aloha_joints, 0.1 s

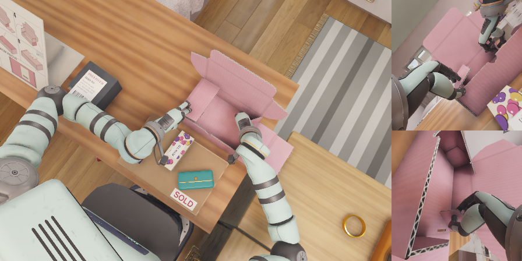R joints 46 44 -42 105 55 -69 18, 557 -136 34, 37 -19 -91, 60 79 8, 0, tips 15 30 91, 16 42 92, 5 38 52. L joints 51 40 -68 129 18 -102 111, 460 43 80, 55 -11 -83, -81 17 -56, 23, tips 13 -28 104, 17 -61 108, 4 -65 104. Torso joints 259. Base. Camera 227 -119 976, 23 11 -97, 53 -85 2
[0.893, 0.693, -1.184, 2.254, 0.314, -1.774, 1.931, 0.29, 0.013, -0.028, 0.104, 0.017, -0.061, 0.108, 0.004, -0.065, 0.104, 0.808, 0.771, -0.736, 1.827, 0.965, -1.210, 0.319, 0.00, 0.015, 0.030, 0.091, 0.016, 0.042, 0.092, 0.005, 0.038, 0.052, 0.259, 0.000, 0.000, 0.000]

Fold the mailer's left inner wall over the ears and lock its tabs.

[0.920, 0.720, -1.190, 2.235, 0.346, -1.693, 1.901, 0.34, 0.013, -0.017, 0.104, 0.018, -0.066, 0.105, 0.004, -0.068, 0.104, 0.806, 0.769, -0.738, 1.822, 0.965, -1.204, 0.315, 0.00, 0.021, 0.049, 0.080, 0.020, 0.026, 0.079, 0.005, 0.038, 0.052, 0.259, 0.000, 0.000, 0.000]
